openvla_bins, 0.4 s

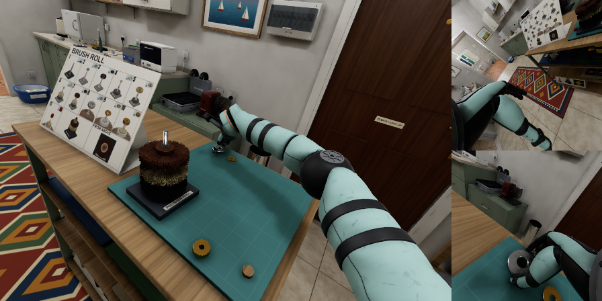R -23 -11 753, -48 67 57, 47 -36 81, 31, tips 13 10 104, 13 70 105, 5 37 61. L -385 118 -60, -17 86 48, 52 49 -70, 81, tips 13 10 103, 18 -89 104, 3 -90 105. Base. Head -33 14. Camera 1239, 17 -86 -48

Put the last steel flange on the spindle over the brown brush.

125 120 112 128 128 128 49 129 132 127 129 124 127 128 128 126 128 128 128 128 128 128 255 128 128 128 128 128 128 128 128 128 128 128 128 128 128
